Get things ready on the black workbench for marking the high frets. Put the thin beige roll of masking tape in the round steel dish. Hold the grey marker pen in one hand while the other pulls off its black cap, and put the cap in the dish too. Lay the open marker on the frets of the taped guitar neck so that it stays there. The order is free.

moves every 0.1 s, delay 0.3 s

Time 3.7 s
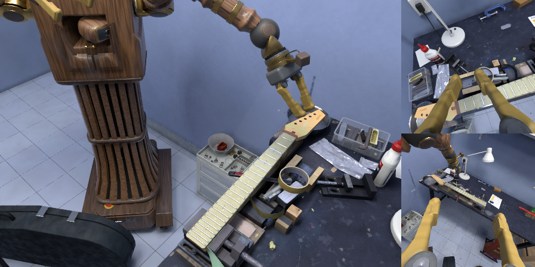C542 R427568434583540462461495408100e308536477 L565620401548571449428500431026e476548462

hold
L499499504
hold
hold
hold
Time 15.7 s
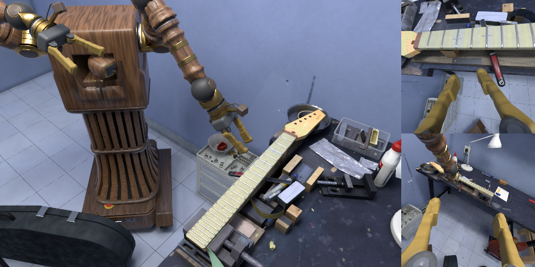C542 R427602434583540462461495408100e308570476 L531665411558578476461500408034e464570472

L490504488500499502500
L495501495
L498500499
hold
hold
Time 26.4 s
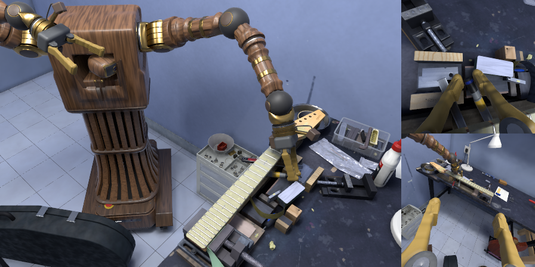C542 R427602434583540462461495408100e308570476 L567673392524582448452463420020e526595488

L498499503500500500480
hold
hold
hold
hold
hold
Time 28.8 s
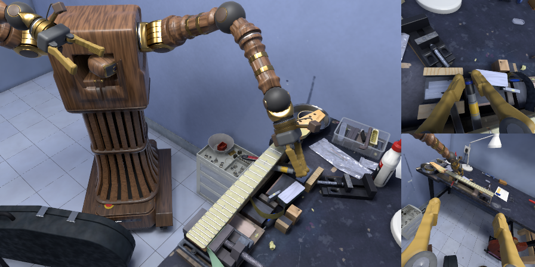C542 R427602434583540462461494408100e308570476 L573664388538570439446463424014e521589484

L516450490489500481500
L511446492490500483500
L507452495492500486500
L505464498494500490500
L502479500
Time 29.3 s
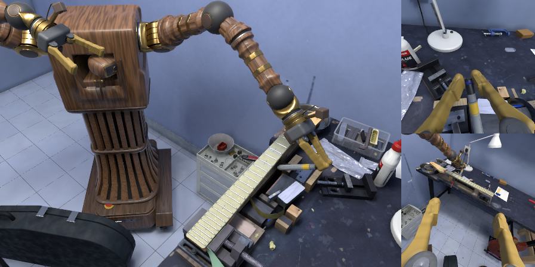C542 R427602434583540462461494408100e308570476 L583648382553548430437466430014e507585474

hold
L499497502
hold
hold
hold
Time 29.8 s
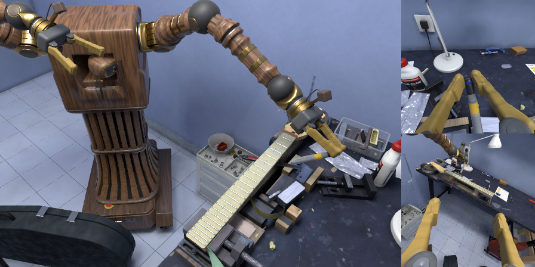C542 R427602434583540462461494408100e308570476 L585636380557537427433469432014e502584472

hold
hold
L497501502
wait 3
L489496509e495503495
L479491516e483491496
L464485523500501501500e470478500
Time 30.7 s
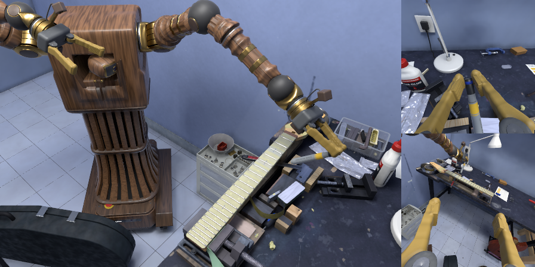C542 R427602434583540462461495408100e308570476 L585636380557537427433469432014e502584472

L452483526500502503500
L442487520501504507500
R501502502500501500460 L436493512502506510500
R505506497504502500460 L431500501503509514500
R510512492508503499460 L430505495503511516500
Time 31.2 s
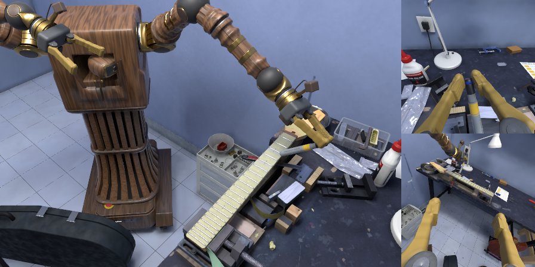C542 R427602434583541462461495408100e308570476 L573631388556538426433468433014e490572475

R516519484514505499460 L430507490503512517500
R520524479518506499473 L429507489503512517500
R522527476521507499500 L429507488503512517500
R523528475522508498500 L428506489502512518500
R523528475522508498500 L429507489502512518500
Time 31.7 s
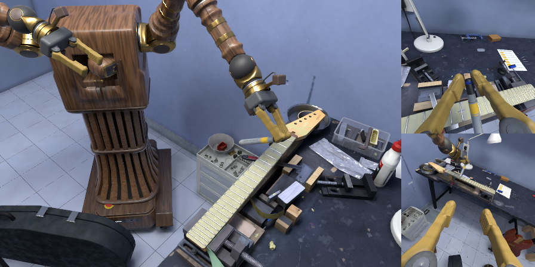C542 R430606429582544464457505410034e314571472 L546632387538550422433457440014e489562487

R523528475522508498500 L429506489502512518500
R523528474522508498500 L429506489503512517500
R522528474522508499500 L429506489503512517500
R523527475522508499500 L429505490502512517500
R522527475521508498500 L430505490502512518500
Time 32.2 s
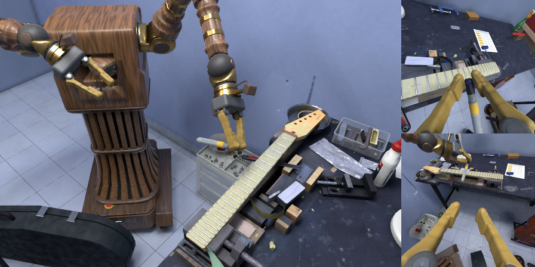C542 R440618417580553470449534421032e325579459 L516636383511559420436443448014e498562494

R522525477520507498500 L434504491502511517500
R519523479518507498500 L440504492502510515500
R515518484515505499500 L453503495501508512500
R510513489511504499500 L465502497501506509500
R506507495 L480500499
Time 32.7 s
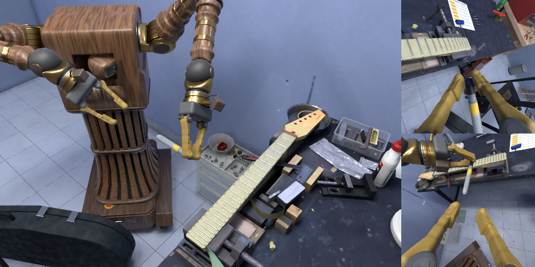C542 R449630406578559480442557442032e337592449 L488639378484562423444431455014e507569491

hold
hold
hold
hold
hold
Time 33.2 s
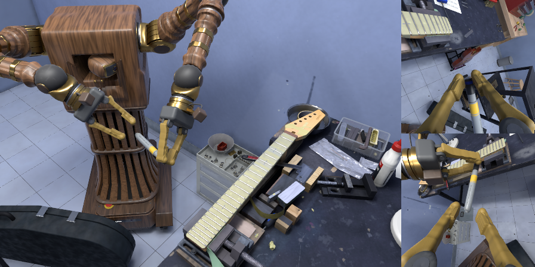C542 R452634401578560484441565452032e341597446 L477640377473561426448426458014e509573488

hold
R499498503
R499497503
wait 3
R506505501
R513511500
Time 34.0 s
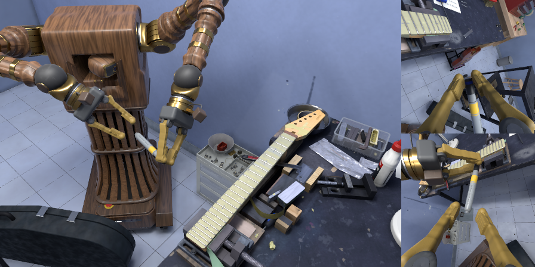C542 R452634401578560484441564452032e341597446 L477640377473561426448426458014e510573488

R518516499499500500500
R518516498 L499499503
R515513499
R512510500
R507506501
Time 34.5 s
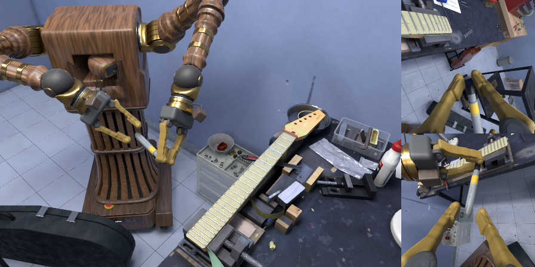C542 R457638400578560483441564451032e346599445 L477640377473561426448426458014e509573488

hold
hold
R500499502499500500468
L499499502
hold
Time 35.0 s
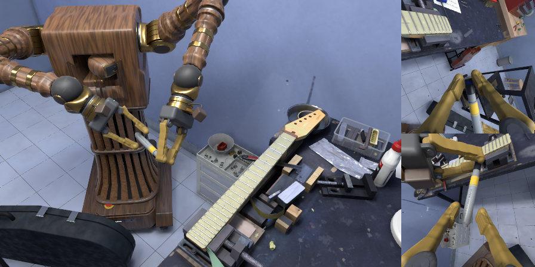C542 R460641400578560483441564451032e349601445 L477639377473561426448426458014e509573488

R500498503500500500500
hold
hold
hold
hold
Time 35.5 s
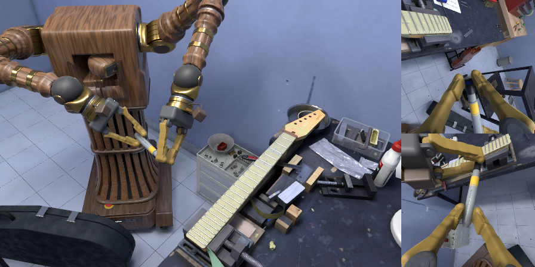C542 R460641399578560483441564451014e349601445 L477639377473561426448426458014e509573488

L501499499
L503499497
L506498494
R499499504 L508498492
L512497488e504522479
R497500507500499500500 L516497484
L512498487499500500500
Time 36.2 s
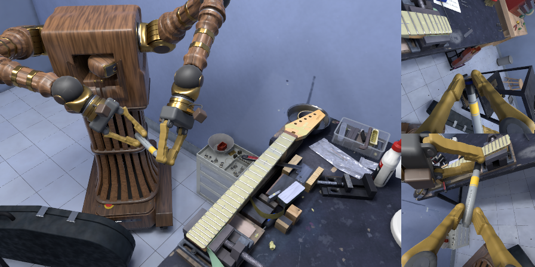C542 R461641399578560483441564452014e350602445 L477639376472562426448426457014e511575488

L510498489
L507498494
L503498498
hold
hold
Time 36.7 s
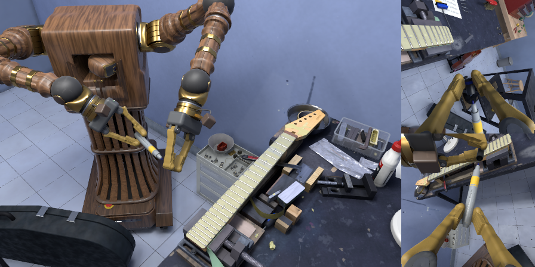C542 R461641400579560484441564451014e349601444 L483639369473561426448426458014e514581484

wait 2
Le501516486
L500498503
L510497504e509522491
L523495507500499499500e513522495
L539496515501497495500
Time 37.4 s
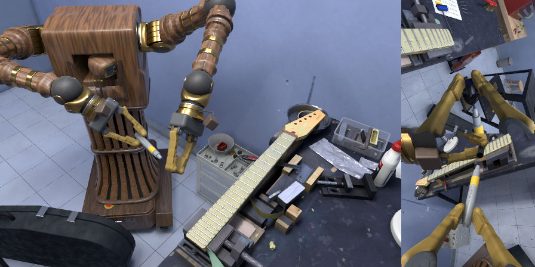C542 R460641400579559484441564451014e349601444 L483639369473561426448426458014e515582484

L551498524502495491500
L556501534504492487500
L557504540505490484500
L557507544506488482500
L556507546506488481500
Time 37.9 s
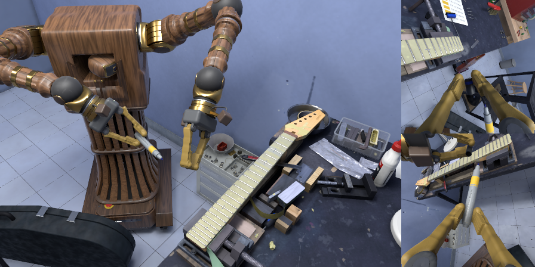C542 R461641400579559484441564451014e349602444 L497638373479563425445429455014e522583492

L556507547506487480500
L556507547506487480500e461466496
L557507547506487480500e450467485
L557507548506488480500e440471472
L557507548506488480500e428480456
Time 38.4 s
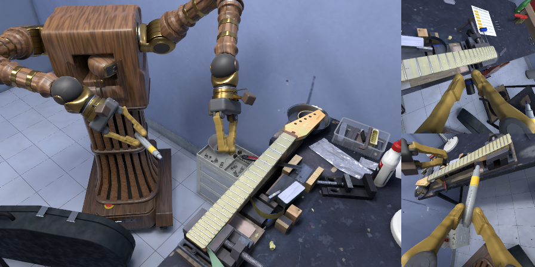C542 R461641400579560484441564451014e349602444 L521642390508570429438448442014e514568503

L556507549506488481500e419495438
L554505548506489482500e430511435
L552504548506492483500e453521443
L550504550507495486500e483521461
L549505552508499489500e507517478
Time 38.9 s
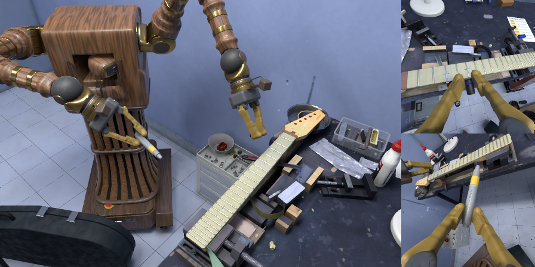C542 R460641400579560484441564451014e349602444 L548646411541569440438472426014e484559490

L546506554509503494500e529509498
L543508556510506498500
L541508557511509501500e550502526
L539508558511512503500e547506524
L537509559512513504500e541513513
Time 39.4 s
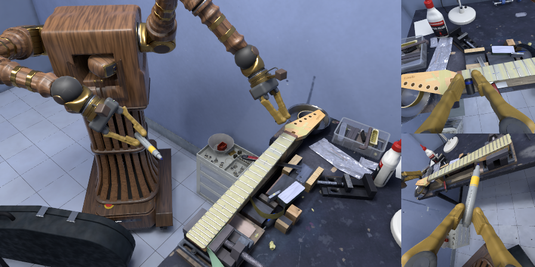C542 R460641400579559484441564451014e349601444 L566648429551568447437488424014e485562485

L536510560512513505500e536519503
L536511559513513505500e535524496
L535514556512513505500e537528495
L531524542510511504500
L525535524507507503500
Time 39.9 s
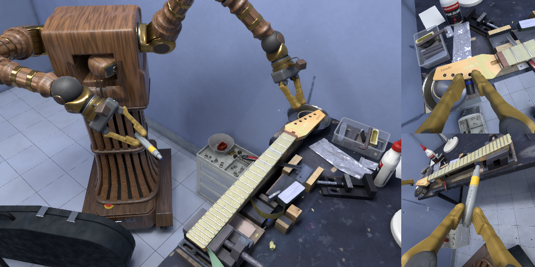C542 R460641400579559484441564451014e349602444 L584651453539578451424497435014e504564496

L517541506504504501500
L511541494
L507535491e518527490
L505527492500500500500e514523490
L503521494
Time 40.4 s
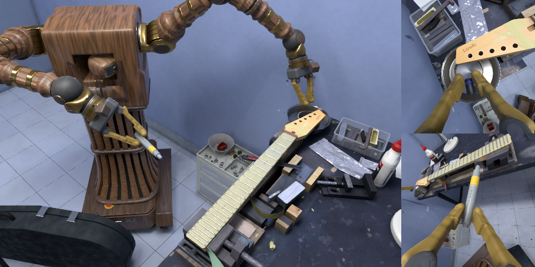C542 R461641400579560483441564451014e349602444 L595666464529585456417500445014e518575496

L502516496500500500510
L500510498
L500505500
hold
hold
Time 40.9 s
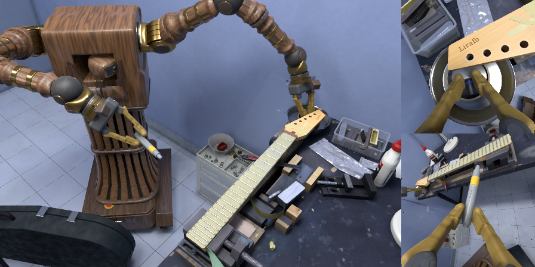C542 R460641400579560484441564451014e349602444 L597675461529585457417500445022e522581496

hold
L499489504
L497477507
L495463512
L491454516500500500506
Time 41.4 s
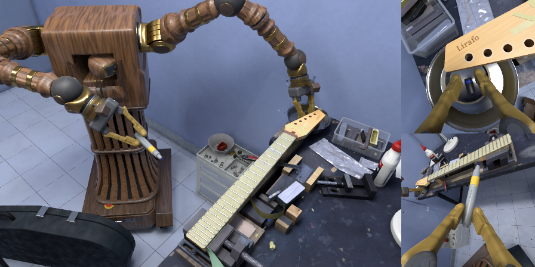C542 R460641400579560484441564451014e349602444 L597676461529585457417500445024e522581496

L483449513498500501500
L473449505496499503500
L460460490494499505500
L451472477492498507500
L445483467490498508500
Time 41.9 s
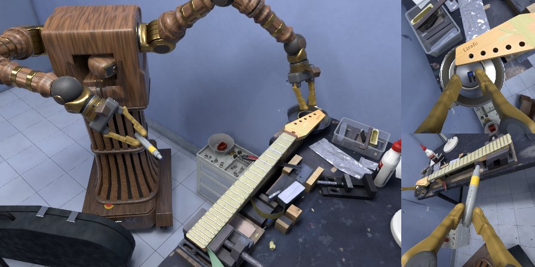C542 R461641400579560484441564451014e349602444 L593660465529585456417499444030e513570499

L444487464490498509500e467486486
L443488463490498509500e468489486
L443487463490499509500e469490488
L443487463489499508500e470491489
L443487464489499508500e466495480
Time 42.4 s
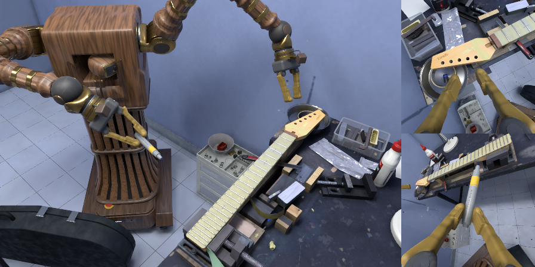C542 R461641400579560484441564451014e349602444 L572649454522581446419484443030e499559499

L443488463489498509500e465497479
L443488463490498509500e467498482
L443488463490498509500e470499485
L444487464489498508500e464502479
L443487464489499508500e464504477
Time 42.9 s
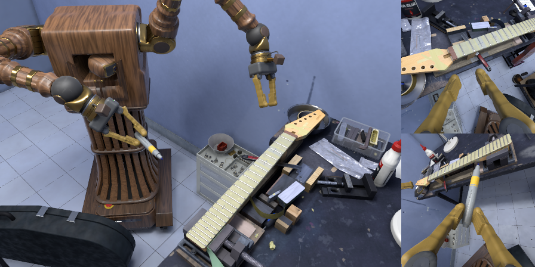C542 R460641400579560484441564451014e349602444 L548644438514575435424466445030e484554498

L443488463489499508500e466505480
L443487463489499509500e470505484
L444487464489498509500e471506486
L444487464489498509500e471507485
L444487463490498508500e472508485
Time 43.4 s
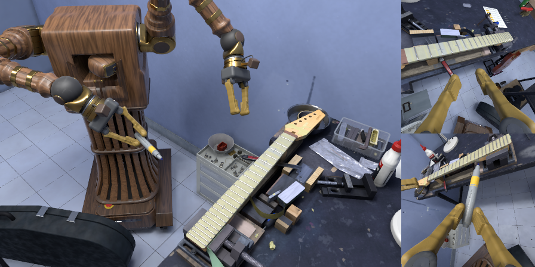C542 R460641400579560484441564451014e349602444 L524639422507565425431449449030e468553495

L443488464490499508500e475508486
L442489466490499508500
L440492470491499507500e474511487
L438496474492499506500e474511488
L440500481e478510490
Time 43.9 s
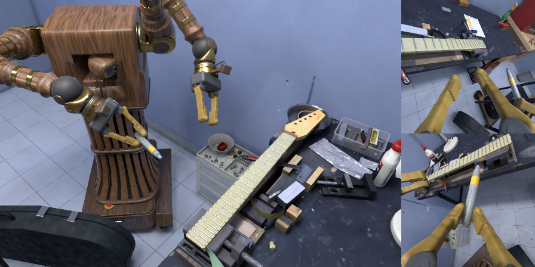C542 R460641400579560484441564451014e349601444 L500634406502554416440434456030e455554495

L445504488497500503500e482509491
L457505494498500501500e486509490
L469504497e493508489
L482502499
hold
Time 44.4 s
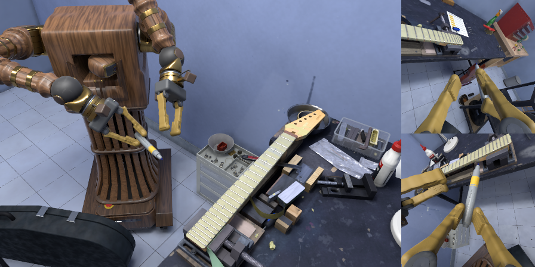C542 R460641400579560484441564451014e349602444 L475634397500547412445426461030e443556496

hold
L499499502
hold
hold
L500503494500501500500
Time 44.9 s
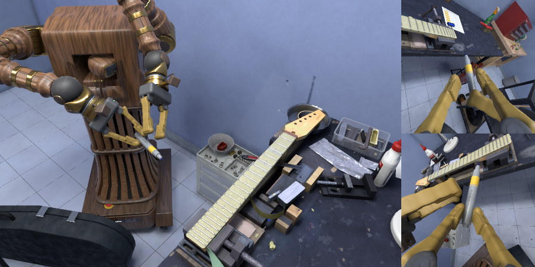C542 R460641400579560484441564451014e349602444 L469635397500546411445426461030e441556497

L500507487500502500500
L500510482
L500510483500502500500
L499507486
L499505489
L500503493
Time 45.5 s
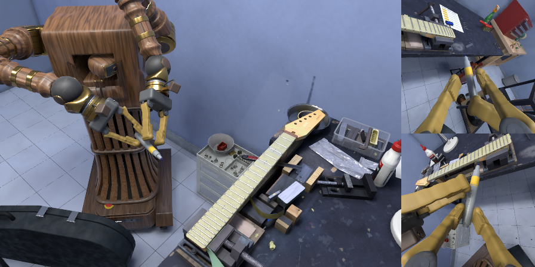C542 R460641400579560484441564451014e349602444 L469638391498547412445426462030e443558491

hold
L500500501
L499499502500500500470
hold
hold
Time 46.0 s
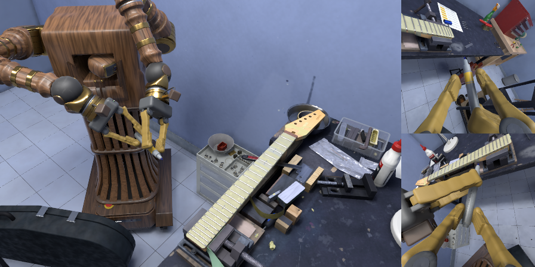C542 R460641400579560484441564451014e349602444 L469640388498547412444426462030e444560488

hold
hold
hold
R500499502500500500522
hold
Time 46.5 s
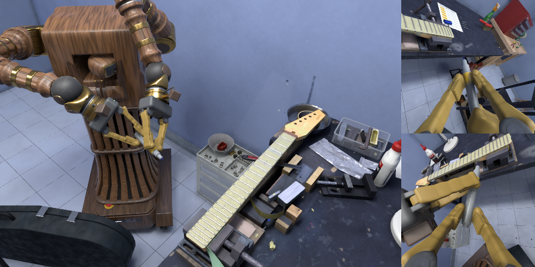C542 R460641400579560484441564451014e349602444 L469639388498547412444426462014e444560488

hold
hold
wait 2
R494495503
R486488505
R473481507498500501500 L505499497
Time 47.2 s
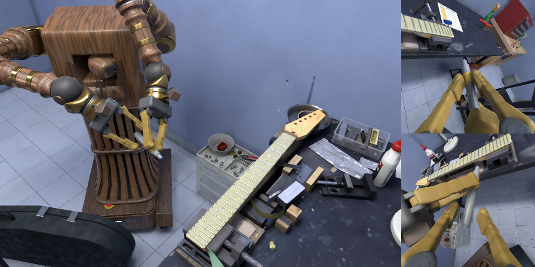C542 R461641400579560484441565451036e349602444 L469640388498547412444426462014e444560488

R460476511496500503500 L513499490
R451477513493500506500 L525499484500503498500
R446483515489500509500 L537501482501506495500
R446490516486499511500 L544503487502510490500
R447495517484499513500e467475520 L546506496503513487500e554513478
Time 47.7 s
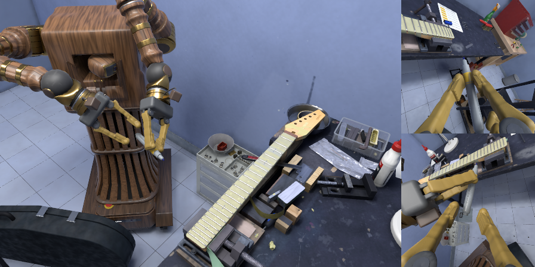C542 R451635402578560482440562450036e337595447 L471639386497547412444426463014e448560486

R448497517483499514500e471475522 L544507503503515485500
R448498517483499515500e473477523 L542508507503516484500
R448499516482499515500e474482523 L542508508503517484500
R448499516483499515500 L541509508504517484500
R450499515483500514500 L542509508504516484500
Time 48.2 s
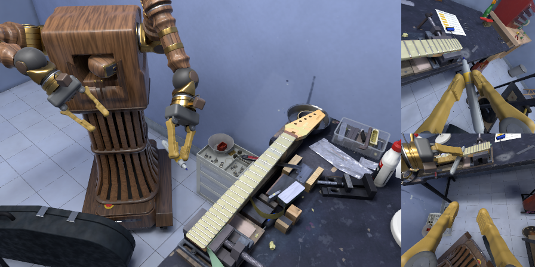C542 R429632408567567469432540438036e321581459 L489641381490550414428437471014e468562481

R454498514485500513500 L542509509504516483500
R462498512487500511500 L542509509504516483500e524524479
R471499509490499509500 L542509508504517483500e521526478
R481500507494500506500 L542508508504517484500e520528477
R491500504497500504500 L542508508504517484500e520530478
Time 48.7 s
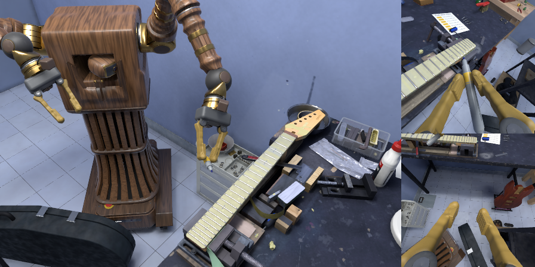C542 R407631414553570452428508432036e310573472 L508646384483559421409460491014e482566479

L542509509504516484500
R499500502 L542509509504516483500
L541508508503516484500
L538507508503515485500
L532506507503512487500
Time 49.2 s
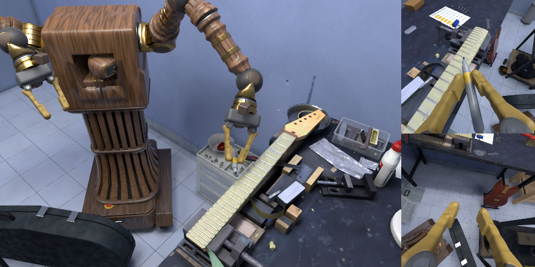C542 R402631416549570449428500431036e307572475 L525649386479566428402480511014e491573475

L524505506502509490500
L515502504501506494500
hold
L503499503
L500499503500500499500
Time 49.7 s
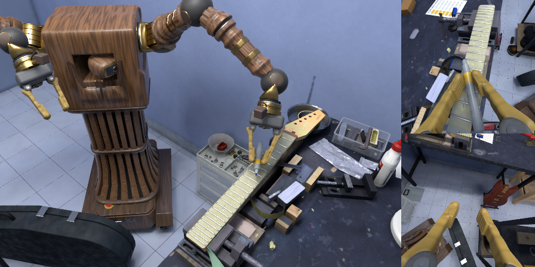C542 R402631416549571449428500431036e307572475 L539652388479573435404498529014e498580472

hold
hold
hold
L500499502
hold
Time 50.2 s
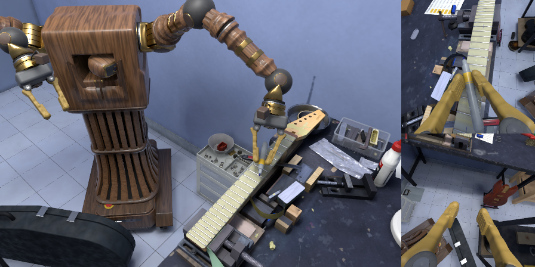C542 R402631416549571449427500431036e307572475 L540653388480574436405500530014e499580472

R501500502
hold
hold
R500500502
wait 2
L499506501
L499513501
L499515501
L499512501500500500514
